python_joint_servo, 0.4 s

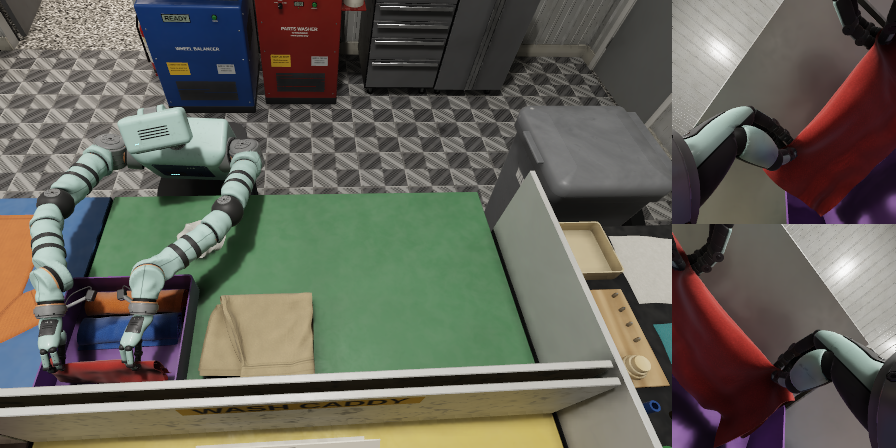R joints 128 40 -85 41 81 -42 45, 893 -111 951, 51 4 -86, 84 17 51, 0, tips 13 36 103, 18 47 104, 4 46 104. L joints 129 32 -82 40 69 -54 63, 882 61 950, 51 4 -86, -86 7 -51, 2, tips 13 -34 103, 18 -48 104, 3 -50 104. Torso joints 41. Base. Camera 1172 491 1953, -58 4 -81, 0 100 5
right.servo_j([2.237, 0.693, -1.491, 0.719, 1.418, -0.735, 0.777])
right.gripper.move(0.000)
right.move_thumb(0.013, 0.036, 0.103)
right.move_index(0.018, 0.047, 0.104)
right.move_middle(0.004, 0.046, 0.104)
left.servo_j([2.250, 0.557, -1.430, 0.700, 1.201, -0.948, 1.101])
left.gripper.move(0.002)
left.move_thumb(0.013, -0.034, 0.103)
left.move_index(0.018, -0.048, 0.104)
left.move_middle(0.003, -0.050, 0.104)
torso.move(0.041)
base.move(0.000, 0.000, 0.000)

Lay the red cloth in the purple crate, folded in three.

right.servo_j([2.181, 0.619, -1.483, 0.594, 1.379, -0.624, 0.709])
right.move_thumb(0.014, 0.041, 0.101)
right.move_index(0.018, 0.042, 0.102)
left.servo_j([2.203, 0.489, -1.443, 0.579, 1.129, -0.827, 1.073])
left.gripper.move(0.000)
left.move_thumb(0.013, -0.040, 0.101)
left.move_index(0.018, -0.043, 0.103)
left.move_middle(0.004, -0.048, 0.104)
